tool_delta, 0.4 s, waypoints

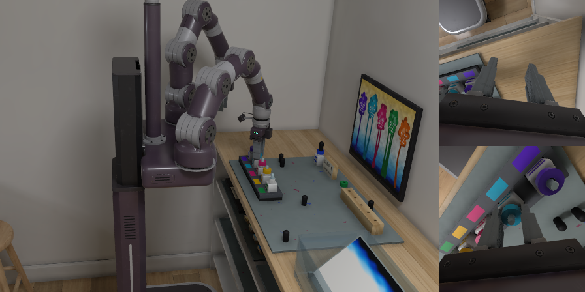R 189 810 1814, 0 100 0, 42 0 91, 31. L 40 694 2038, 0 100 0, 28 0 96, 46. Base. Camera 898, 2 40 92, 100 -4 0

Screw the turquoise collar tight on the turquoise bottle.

R501500500500500513489 L500500500500500500499 B500500500
